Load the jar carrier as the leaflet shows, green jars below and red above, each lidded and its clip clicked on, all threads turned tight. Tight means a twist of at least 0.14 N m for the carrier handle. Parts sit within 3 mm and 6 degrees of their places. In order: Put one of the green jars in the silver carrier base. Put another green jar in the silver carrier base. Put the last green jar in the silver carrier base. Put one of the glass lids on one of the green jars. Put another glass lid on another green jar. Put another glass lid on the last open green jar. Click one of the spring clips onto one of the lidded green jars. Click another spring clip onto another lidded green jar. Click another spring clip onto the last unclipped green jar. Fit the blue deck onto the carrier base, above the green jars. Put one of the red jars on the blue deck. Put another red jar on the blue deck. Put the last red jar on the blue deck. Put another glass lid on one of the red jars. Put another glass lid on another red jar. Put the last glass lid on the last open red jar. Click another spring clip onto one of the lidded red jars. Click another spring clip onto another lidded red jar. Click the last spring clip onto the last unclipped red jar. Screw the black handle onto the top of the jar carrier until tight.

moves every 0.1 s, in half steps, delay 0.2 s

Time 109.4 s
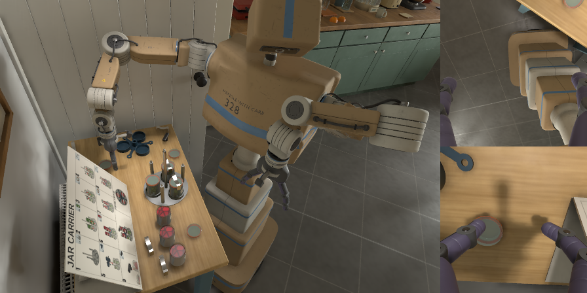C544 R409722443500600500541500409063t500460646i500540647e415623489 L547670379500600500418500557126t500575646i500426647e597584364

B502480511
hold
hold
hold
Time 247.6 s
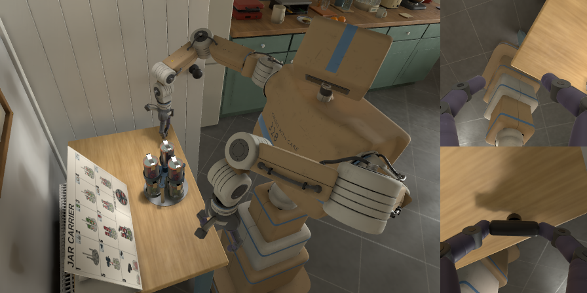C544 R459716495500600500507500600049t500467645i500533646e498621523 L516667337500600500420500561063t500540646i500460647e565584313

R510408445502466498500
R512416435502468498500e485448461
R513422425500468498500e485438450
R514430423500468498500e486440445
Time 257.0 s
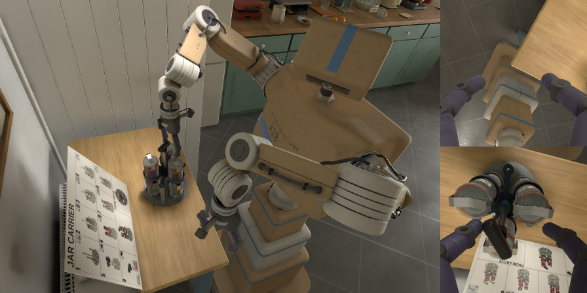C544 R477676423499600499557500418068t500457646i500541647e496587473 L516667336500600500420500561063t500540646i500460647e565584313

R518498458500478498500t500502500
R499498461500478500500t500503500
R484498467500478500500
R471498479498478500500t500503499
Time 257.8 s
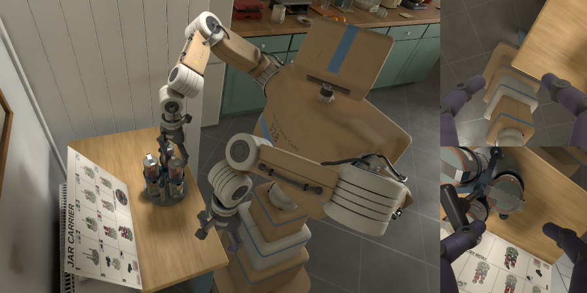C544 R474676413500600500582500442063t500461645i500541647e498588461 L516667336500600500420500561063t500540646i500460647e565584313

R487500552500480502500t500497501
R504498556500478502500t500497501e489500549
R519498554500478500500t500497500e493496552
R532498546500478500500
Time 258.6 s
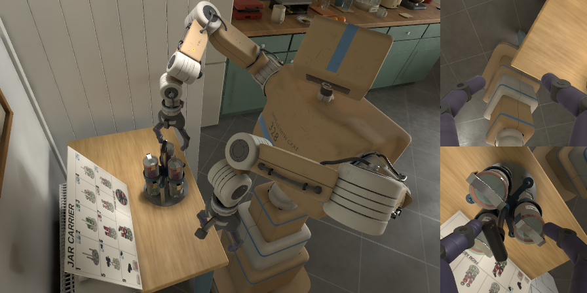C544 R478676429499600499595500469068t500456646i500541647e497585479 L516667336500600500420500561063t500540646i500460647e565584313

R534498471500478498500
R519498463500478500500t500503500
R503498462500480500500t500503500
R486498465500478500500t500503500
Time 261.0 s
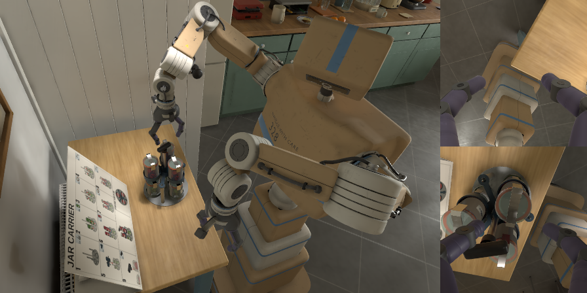C544 R468677434501600500578499563065t500459646i500541647e495589478 L515667337500600500420500561063t500540646i500460647e565584313

R516498468500480502500
R515498486500488502500
R507498497
hold
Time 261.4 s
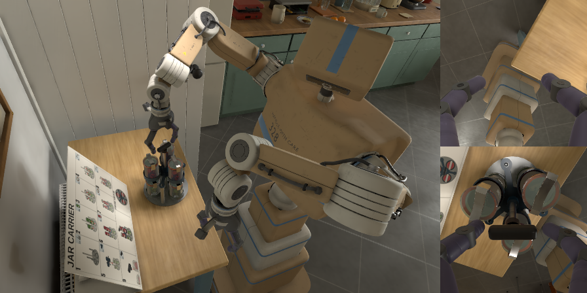C544 R469677425500600500567500574065t500459646i500541647e495588471 L516667336500600500420500561063t500540646i500460647e565584313

hold
Rt500505500i500495500
R504498501500498500500
Rt500505500i500495500
Rt500505500i500495500
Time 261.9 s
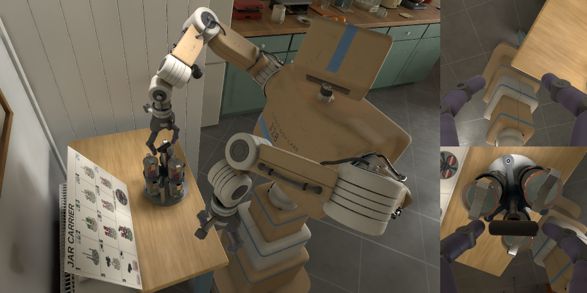C544 R469677425500600500567500574061t500461646i500539647e495588471 L516667336500600500420500561063t500540646i500460647e565584313

Rt500505500i500495500
Rt500499500i500495500
Rt500504499i500494499
R502498502500508500500t500513497i500481496
R502498502500540500500t500523494i500471491
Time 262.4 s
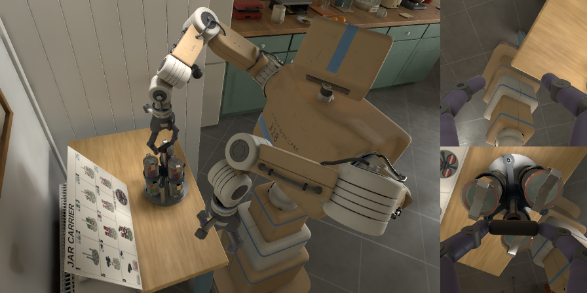C544 R469677425500600500566500575053t500464646i500534647e495588471 L516667336500600500420500561063t500540646i500460647e565584313

R502496502500576500500t500524493i500468489
R502496502500592500500t500525493i500467489
R504496503500596500500t500524493
R504496503500594500500
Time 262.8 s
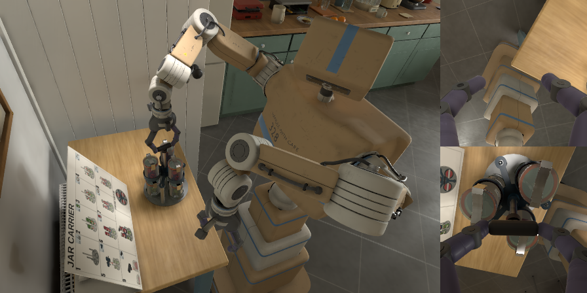C544 R469677425500600500593500536050t500467646i500533646e494591472 L516667336500600500420500561063t500540646i500460647e565584313

R504498503500594500500e499504494
R504496503500596500500
R504496503502596500500e499502492
R504498503500594500500e502498490
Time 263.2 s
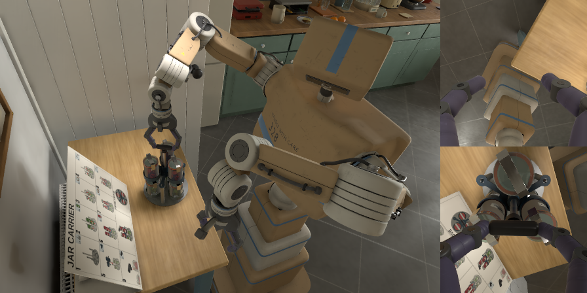C544 R468677425500600500597500474049t500467646i500533646e493593473 L516667336500600500420500561063t500540646i500460647e565584313

R504496501500594500500
R504496503500580500500e497506493
R504496501500562500500e501498492
R504496501500534500500
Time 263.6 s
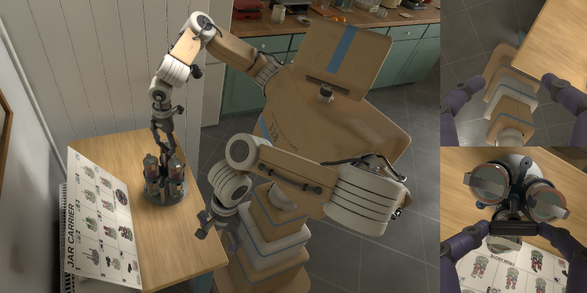C544 R468677425500600500553500415049t500467646i500533646e493593473 L516667336500600500420500561063t500540646i500460647e565584313

R504496501500512500500
hold
hold
Rt500512497i500482496
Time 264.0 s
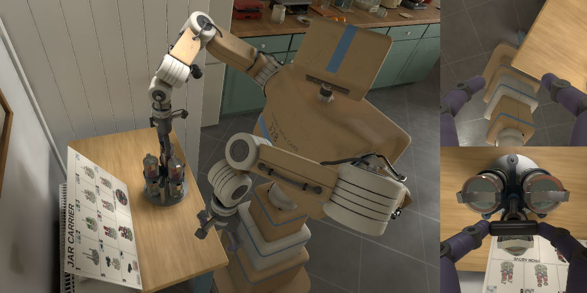C544 R468677425500600500541500409049t500467646i500533646e493592473 L516667336500600500420500561063t500540646i500460647e565584313

Rt500501500i500499500
Rt500498500i500502500
Rt500496500i500504500
R504498501t500490500i500510500
Rt500488500i500511500
Rt500493500i500508500
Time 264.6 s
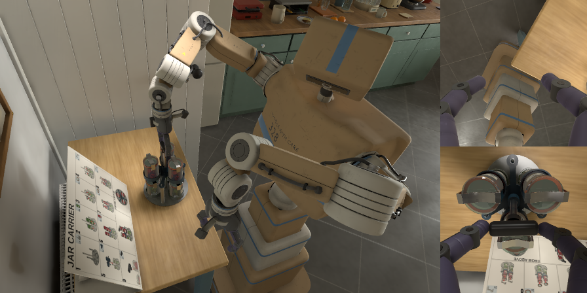C544 R469677425500600500540500408060t500461646i500538647e493592473 L516667336500600500420500561063t500540646i500460647e565584313

Ri500503500
hold
hold
R502490502
R502478502
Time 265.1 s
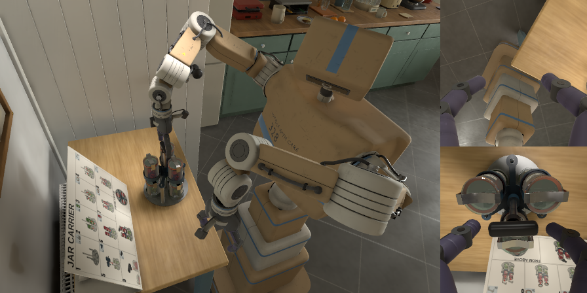C544 R469677425500600500540500408074t500454646i500545647e493592473 L516667336500600500420500561063t500540646i500460647e565584313

R503464505500506500500
R502450511500512502500e520466504
R498448520499518504500e524460512
R497456526499520506500
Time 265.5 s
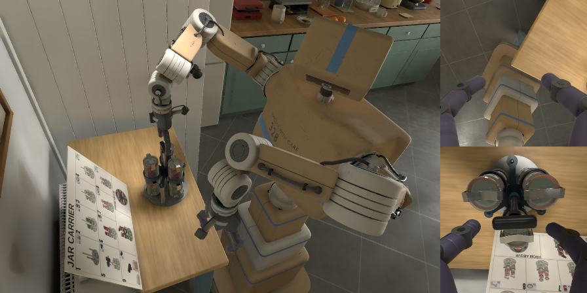C544 R468670426499600500536500407074t500454646i500545647e495588474 L516667336500600500420500561063t500540646i500460647e565584313

R497466526499520506500
R495466528499520504500
R494468531499520504500e515478517
R493474537499520506500e518478522
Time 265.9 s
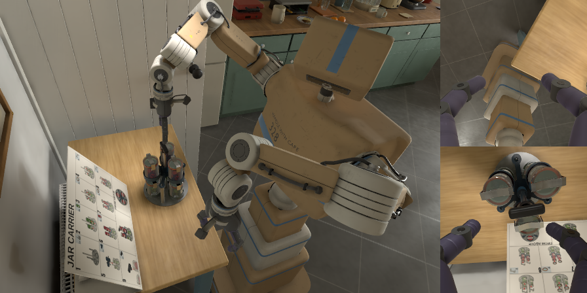C544 R467662432495600499521500402074t500454646i500545647e498583479 L516667336500600500420500561063t500540646i500460647e565584313

R492476543499520506500
R492476543499520504500
R492478545501520504500
R492486545501520504500
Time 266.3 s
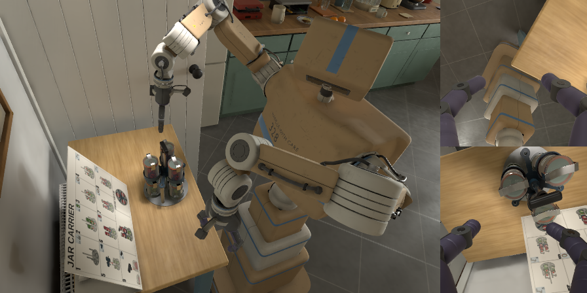C544 R465657440491600499506499400074t500454646i500545647e502579486 L516667336500600500420500561063t500540646i500460647e565584313

R492488545501520504500
R492488547501520504500
R492488547501520506500e508494522
R490490547501520506500e513488519
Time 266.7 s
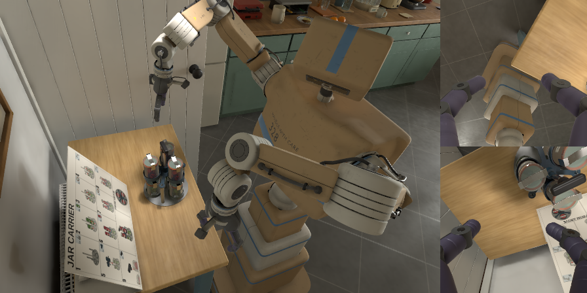C544 R462655450488599501491500400074t500454646i500545647e503579493 L516667336500600500420500561063t500540646i500460647e565584313

R492494545503518505500e512492514
R492494545503518505500e507498516
R490494545501520506500e505502517
R492494543501520504500
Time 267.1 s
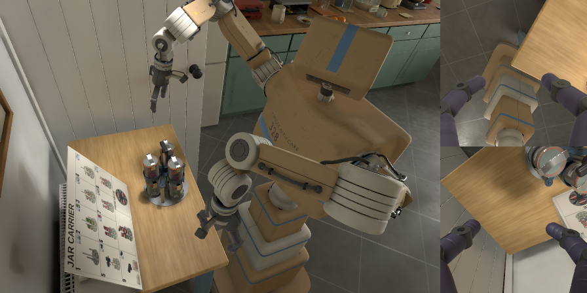C544 R459653461485599504477500403074t500454646i500545647e506577499 L516667336500600500420500561063t500540646i500460647e565584313

R492496543503520505500
R493496541503520505500
R493498539503520505500
R494498535503520507500
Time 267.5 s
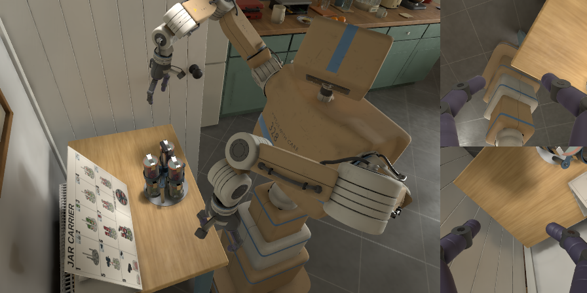C544 R457653470482598507462500407074t500454646i500545647e507578503 L516667337500600500420500561063t500540646i500460647e565584313

R494498531503520507500
R496496532503520505500
R497496526503520505500
R499498518503520505500
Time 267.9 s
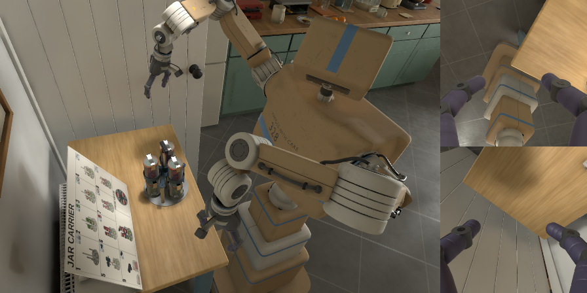C544 R454653479480597512447500415074t500454646i500545647e508579506 L516667337500600500420500561063t500540646i500460647e565584313

R499498514503520505500
R499498514504520503500
R500498510504516503500
hold
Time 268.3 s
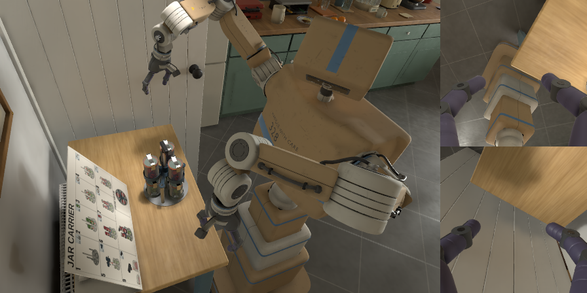C544 R454653482480596517435500424074t500454646i500545647e507580506 L516667337500600500420500561063t500540646i500460647e565584313

hold
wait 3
R503496496
hold
R504496499
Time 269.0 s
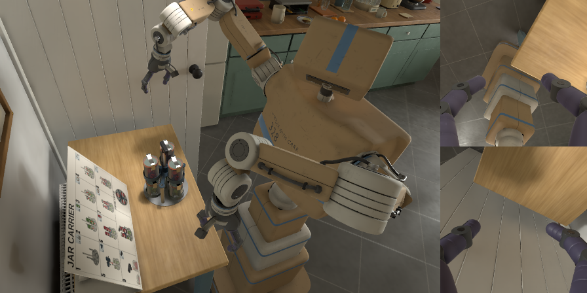C544 R453653483479596518434500425074t500454646i500545647e507580505 L516667337500600500420500561063t500540646i500460647e565584313

hold
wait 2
B498497491
B494491475
B490484459
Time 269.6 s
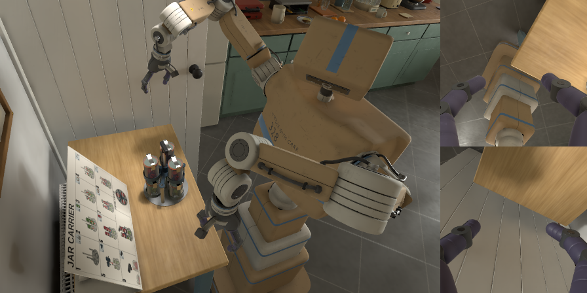C544 R454653484480596519433500426074t500454646i500545647e508580506 L515667337500600500421500561063t500540646i500460647e564584314

B486479447
B483475437
B483475435
B483475434
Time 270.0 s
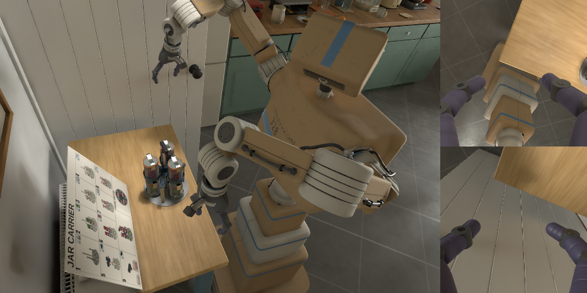C544 R466653509482596521424500435074t500454646i500545647e525580528 L507667356500600500429500571063t500540646i500460647e551584329

B485478441
B488481452
B492487467
B496494485
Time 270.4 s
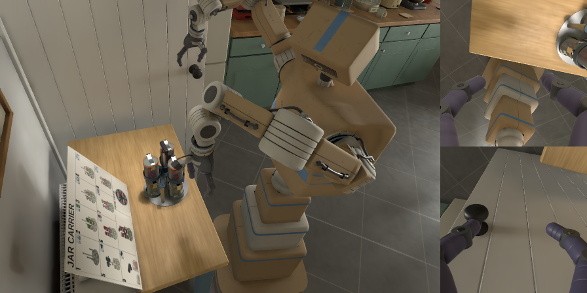C544 R487653542486596524414500450074t500454646i500545647e547580548 L501667384500600500444500583063t500540646i500460647e539584348

hold
hold
hold
hold
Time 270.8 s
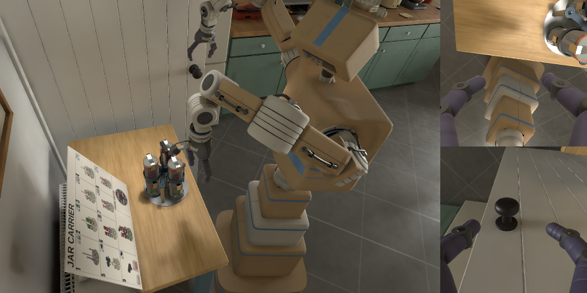C544 R493653549487596525412500453074t500454646i500545647e551579551 L499667390500600500447500585063t500540646i500460647e537584351

hold
hold
hold
R501512506
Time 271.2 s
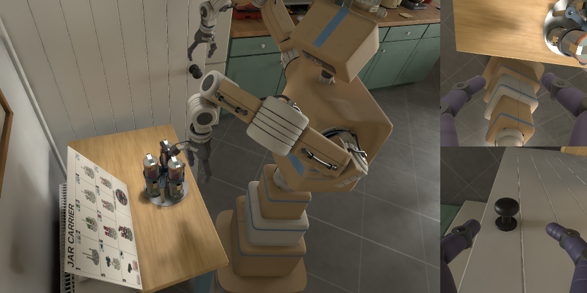C544 R493653549487596524412500453074t500454646i500545647e551580551 L500667391500600500447500585063t500540646i500460647e537584352

R501530518
R499542526
R499550528
R499556528
